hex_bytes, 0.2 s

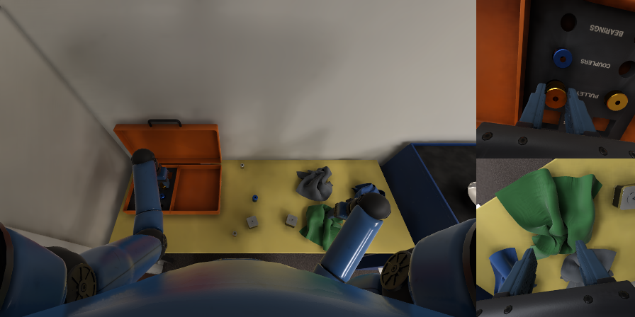R 387 755 216, 4 99 14, -96 0 29, 58. L -348 837 393, 0 100 0, -100 0 0, 31. Base. Head 0 57. Camera 887, 0 84 54, 100 0 0

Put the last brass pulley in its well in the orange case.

80080080080080080060C8017F682B800800800BC6800800800800800
